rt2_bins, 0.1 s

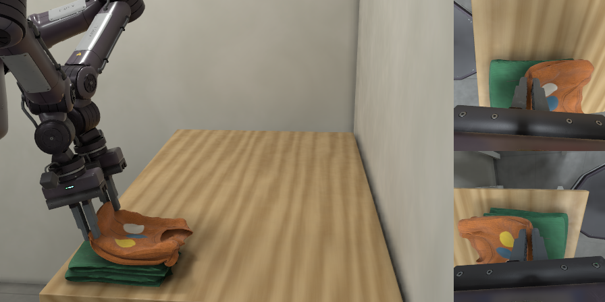R 373 -78 907, 26 2 -96, -96 -9 -26, 8. L 369 68 908, 27 2 -96, 96 5 27, 7. Base. Camera 793 -1164 1393, -13 95 -27, 99 13 -1

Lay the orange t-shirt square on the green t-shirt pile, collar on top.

0 125 128 124 128 126 128 238 125 128 124 128 126 128 244 128 128 128
